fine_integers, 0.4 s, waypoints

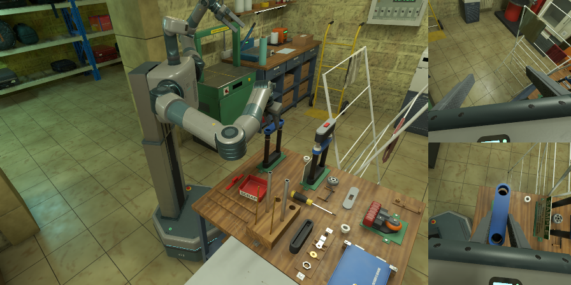R 563 -58 1066, 22 38 -90, 87 -49 0, 37. L 301 529 1427, 74 14 -66, 46 -82 34, 128. Base. Camera 566 -1174 1709, -23 80 -56, 97 23 -7
56325,-5843,106561,-24694,-14422,-5702,3682,30093,52861,142657,26164,8940,12337,12800,0,0,0

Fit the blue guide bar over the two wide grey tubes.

56283,-5830,106134,-24691,-14426,-5706,2683,30109,52879,142648,26160,8936,12355,12800,-8,8,2
